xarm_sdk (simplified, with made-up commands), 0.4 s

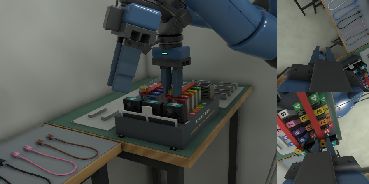R 382 194 128, 0 0 -100, -98 19 0, 24. L 321 503 238, 22 26 -94, 77 -64 0, 25. Base. Camera 48 850 352, 54 -79 -29, -84 -55 -7
right.set_servo_cartesian([381.9, 193.5, 128.3, 179.9, -0.3, -100.8])
right.set_gripper_position(213)
left.set_servo_cartesian([321.4, 503.3, 237.8, -179.7, -20.0, 49.8])
left.set_gripper_position(224)
base.move(0.0, 0.0, 0.0)

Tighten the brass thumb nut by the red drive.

right.set_servo_cartesian([382.2, 193.6, 128.8, 179.8, -0.2, -75.9])
right.set_gripper_position(349)
left.set_servo_cartesian([321.6, 503.4, 237.6, -179.7, -20.0, 49.8])
base.move(0.1, 0.0, 0.0)
